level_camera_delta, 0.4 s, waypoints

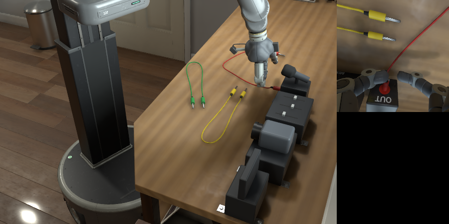R 317 804 1200, 19 98 -6, 32 0 95, 16, tips 0 -20 158, 30 124 158, 0 19 160, -30 124 158. Base. Camera 856, -2 61 79, 100 4 0

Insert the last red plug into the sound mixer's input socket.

R495464585501509506501t500500500i500501500m500500500r500501500 B500500500
